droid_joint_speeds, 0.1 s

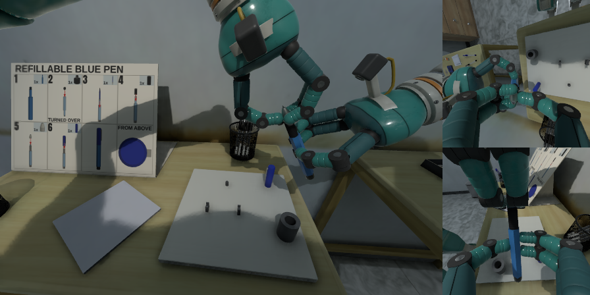R joints 102 66 -123 107 20 28 141, 424 -83 158, 2 85 -52, 100 -2 1, 9, tips 0 -15 130, 12 11 129, -12 11 130. L joints 76 35 -53 104 81 -76 -22, 422 -63 207, 0 -49 -87, 17 86 -49, 0, tips 0 10 129, 12 -7 130, -12 -7 131. Torso joints 473. Base. Head 6 32. Camera 197 9 297, 85 9 -52, 10 -99 0

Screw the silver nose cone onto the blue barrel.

[0.00, 0.00, 0.00, 0.00, 0.00, 0.00, 0.00, 1.00, 0.000, 0.000, 0.000, 0.000, 0.000, 0.000, 0.000, 0.000, 0.000, 0.07, 0.04, -0.08, -0.01, 0.04, 0.08, -2.23, 1.00, 0.000, 0.000, 0.000, 0.000, 0.000, 0.000, 0.000, 0.000, 0.000, 0.000, 0.000, 0.000, 0.00, 0.00, 0.00]
